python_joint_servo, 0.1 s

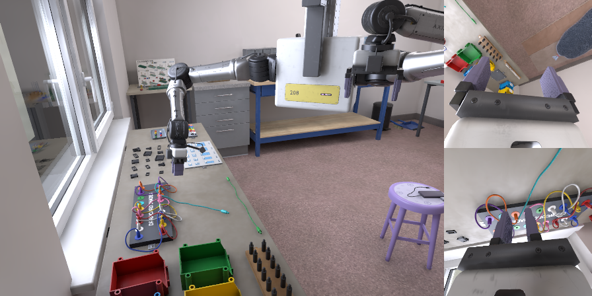R joints 76 78 -110 111 64 -50 84, 416 -445 115, 22 1 -98, 62 77 15, 26. L joints 107 51 -83 117 109 -103 69, 430 221 482, 0 0 -100, 0 100 0, 94. Torso joints 355. Base. Camera 1225 250 634, -80 -47 -37, -49 87 -4
right.servo_j([1.318, 1.356, -1.919, 1.934, 1.113, -0.868, 1.458])
right.gripper.move(0.026)
left.servo_j([1.864, 0.884, -1.443, 2.038, 1.904, -1.797, 1.205])
left.gripper.move(0.094)
torso.move(0.355)
base.move(0.000, 0.000, 0.000)

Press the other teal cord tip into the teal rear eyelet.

right.servo_j([1.301, 1.283, -1.881, 1.915, 1.285, -0.872, 1.505])
